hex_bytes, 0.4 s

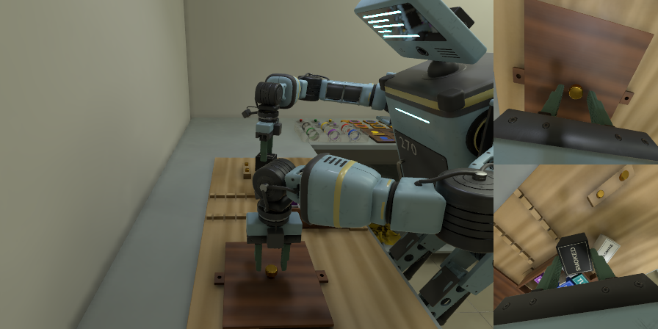R 73 365 955, 0 100 -1, 35 1 94, 53. L 61 457 520, 1 100 0, 100 -1 4, 45. Base. Camera 511, 1 39 92, 100 -2 0

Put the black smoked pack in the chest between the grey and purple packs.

4B34A38027F07F24328B180080080080080080097B800800800
